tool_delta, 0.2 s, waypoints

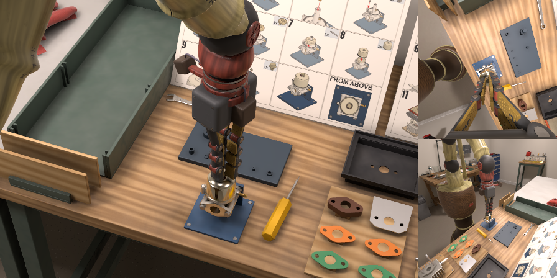R 35 822 743, 0 100 -1, 66 0 75, 6. Base. Camera 947, 1 71 70, 100 -2 0

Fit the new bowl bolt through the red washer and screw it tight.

R501500500500500588498 B500501500
